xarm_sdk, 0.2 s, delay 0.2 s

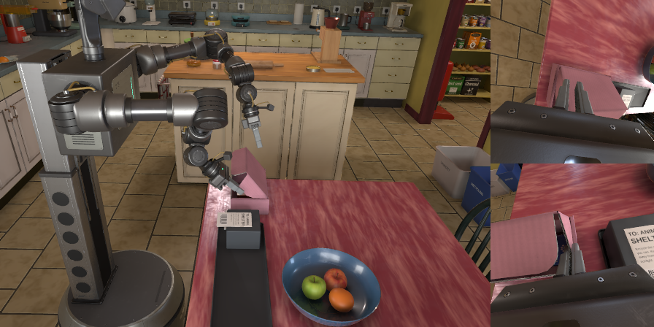R 537 -89 101, 75 3 -66, 8 -100 4, 2. L 607 127 182, 28 -33 -90, 3 -93 35, 12. Base. Camera 553 -1214 832, 0 88 -48, 100 2 3
right.set_servo_cartesian([537.4, -89.4, 101.1, 176.7, -48.6, 6.8])
right.set_gripper_position(16)
left.set_servo_cartesian([606.8, 127.5, 182.0, 158.5, -14.8, 7.5])
left.set_gripper_position(93)
base.move(0.0, 0.0, 0.0)

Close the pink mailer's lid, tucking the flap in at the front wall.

right.set_servo_cartesian([537.7, -89.6, 100.9, 176.6, -48.8, 6.9])
right.set_gripper_position(4)
left.set_servo_cartesian([608.2, 45.9, 161.9, 155.2, -7.3, 5.7])
left.set_gripper_position(22)
base.move(0.1, 0.0, 0.0)
